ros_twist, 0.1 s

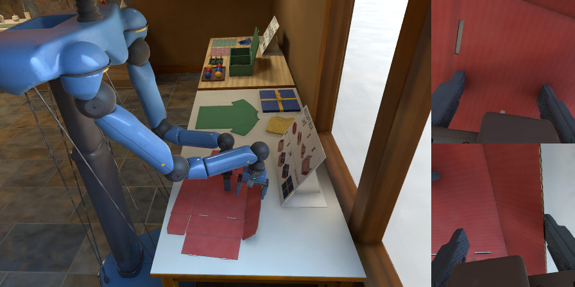R 532 -52 69, -15 2 -99, 98 -12 -15, 94. L 432 88 15, 0 0 -100, 0 -100 0, 94. Base. Camera 493 -1000 974, -8 82 -56, 100 5 -6

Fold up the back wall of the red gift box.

right_twist: {linear: {x: -0.034, y: 0.007, z: 0.033}, angular: {x: 0.00, y: 0.00, z: 0.00}}
right_gripper: {position: 0.094}
left_twist: {linear: {x: 0.000, y: 0.000, z: 0.000}, angular: {x: 0.00, y: 0.00, z: 0.00}}
left_gripper: {position: 0.094}
cmd_vel: {linear: {x: 0.000, y: 0.000}, angular: {z: 0.00}}
